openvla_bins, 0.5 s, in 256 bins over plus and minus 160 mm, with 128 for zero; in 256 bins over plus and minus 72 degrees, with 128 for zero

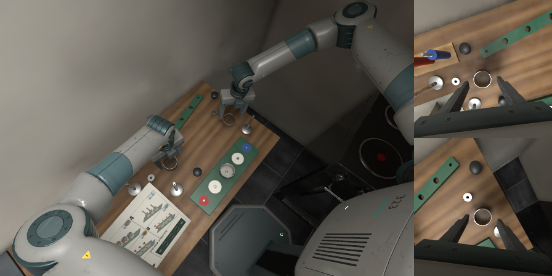R 108 -104 942, -6 42 91, 99 -12 12, 82. L -151 84 838, -6 41 91, 76 -57 31, 83. Base. Camera 876, 6 -41 -91

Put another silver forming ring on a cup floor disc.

128 129 128 128 128 128 164 127 133 134 128 128 128 165 128 128 128
